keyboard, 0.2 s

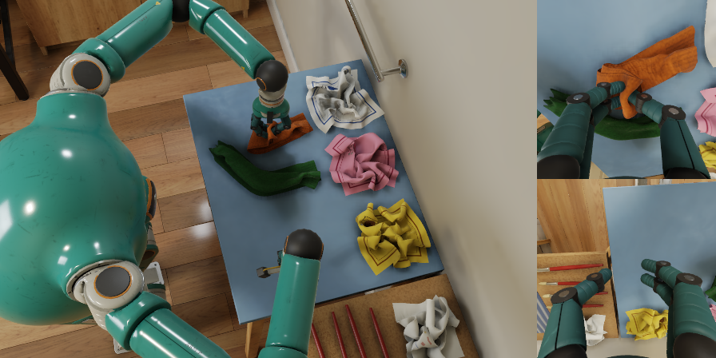R 115 1299 338, -1 100 0, -27 0 96, 40, tips 0 -29 145, 12 28 147, -12 28 147. L 72 1371 750, 3 100 -5, 100 -4 -8, 1, tips 0 9 144, 12 -10 145, -12 -10 146. Base. Camera 2180, 4 91 41, 100 -5 0

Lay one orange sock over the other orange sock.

L> a3 r6 k1 j6 x1
